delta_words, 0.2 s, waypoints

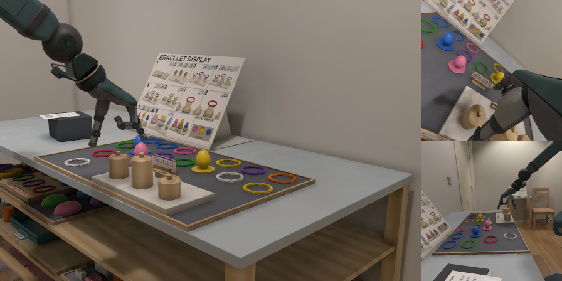R -201 225 985, 0 100 0, 84 0 55, 71, tips 15 -12 123, 15 105 124, 6 44 74. Base. Camera 1135, 0 23 97, 100 0 0

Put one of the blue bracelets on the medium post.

R right 5 up 6 away 23 tipnear 1 ccw 4 tipright 1 close 16t500511501i500489502m500500500 B500500500
